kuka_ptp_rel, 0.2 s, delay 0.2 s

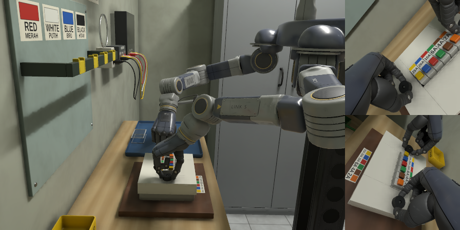R joints 23 73 -91 85 86 -53 -22, 467 48 95, 0 -1 -100, 18 98 -1, 10, tips 14 29 124, 16 64 125, 6 43 69, -9 40 61, -20 40 55. L joints 67 81 -106 112 51 -50 43, 469 217 94, -1 1 -100, -96 27 1, 9, tips 17 -30 124, 15 -65 125, 6 -44 69, -10 -40 61, -21 -39 55. Torso joints 596. Base. Camera 468 980 483, -1 -96 -26, -100 1 2

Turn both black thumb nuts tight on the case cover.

R: PTP_REL {A1 -0.89, A2 -1.09, A3 -0.29, A4 3.82, A5 -13.25, A6 -4.19, A7 20.91}
R: GRIP(0.0)
R: SET_thumb({thumb_x 0.0, thumb_y -1.6, thumb_z 0.1})
R: SET_index({index_x 0.1, index_y 1.5, index_z 0.3})
R: SET_middle({middle_x 0.0, middle_y 1.0, middle_z -0.4})
R: SET_ring({ring_x -0.5, ring_y 1.0, ring_z 0.5})
L: PTP_REL {A1 0.05, A2 -0.67, A3 1.27, A4 -4.81, A5 18.44, A6 -0.65, A7 -28.21}
L: GRIP(0.0)
L: SET_middle({middle_x 0.0, middle_y 0.0, middle_z -1.4})
L: SET_ring({ring_x 0.1, ring_y -0.5, ring_z -1.0})
L: SET_little({little_x -0.2, little_y -0.5, little_z -1.4})
